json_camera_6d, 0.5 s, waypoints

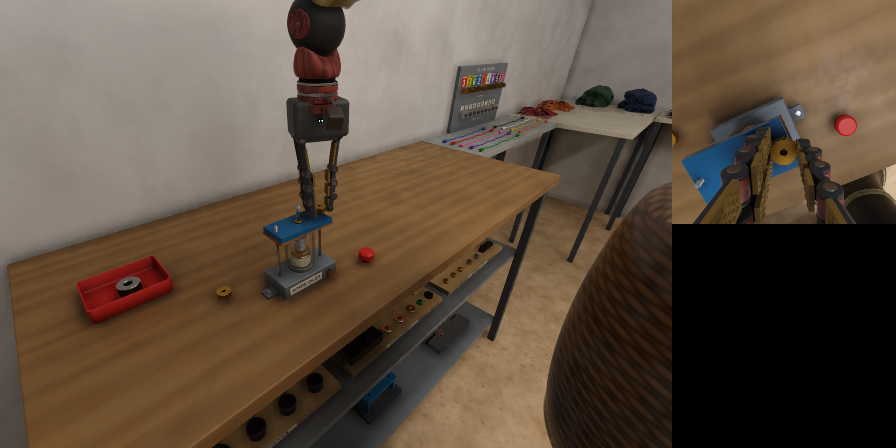R -31 -41 606, -1 87 50, 93 -17 32, 24. Camera 409, 1 -87 -49
{"arm": {"position": [-0.031, -0.041, 0.606], "rotation": [-0.367, -0.464, 0.806, 0.930, -0.173, 0.323], "gripper": 0.024}}

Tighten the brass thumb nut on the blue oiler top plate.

{"arm": {"position": [-0.031, -0.040, 0.606], "rotation": [0.734, -0.324, 0.596, 0.679, 0.368, -0.635], "gripper": 0.010}}
